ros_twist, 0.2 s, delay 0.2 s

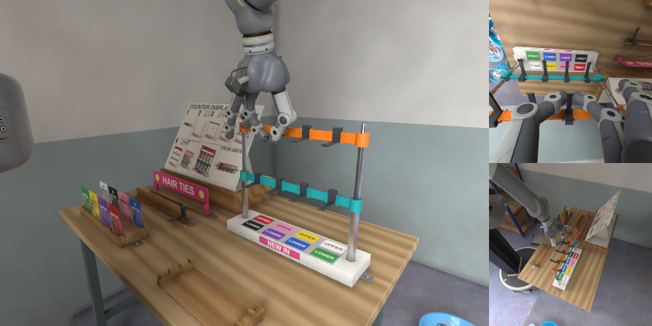R 565 -232 284, 30 -6 -95, 44 90 9, 5, tips 0 -16 175, 30 95 176, 0 13 178, -30 95 176. Base. Camera -41 -343 375, 93 26 -25, 26 -96 -1

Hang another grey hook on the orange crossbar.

twist: {linear: {x: 0.000, y: 0.000, z: 0.000}, angular: {x: 0.00, y: 0.00, z: 0.00}}
gripper: {position: 0.005}
thumb: {thumb_x: 0.000, thumb_y: -0.030, thumb_z: 0.008}
index: {index_x: 0.000, index_y: 0.000, index_z: 0.000}
middle: {middle_x: 0.000, middle_y: 0.039, middle_z: 0.014}
ring: {ring_x: 0.000, ring_y: 0.000, ring_z: 0.000}
cmd_vel: {linear: {x: 0.000, y: 0.000}, angular: {z: 0.00}}
